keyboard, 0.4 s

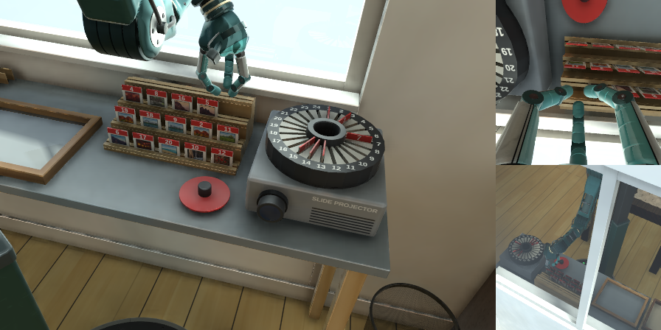R -20 412 759, 5 100 7, -78 -1 63, 20, tips 0 -18 153, 16 9 152, -16 9 152. Base. Camera 591, 4 63 77, 100 -7 0

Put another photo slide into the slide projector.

> a34 f40 w32 k4 e3 j2
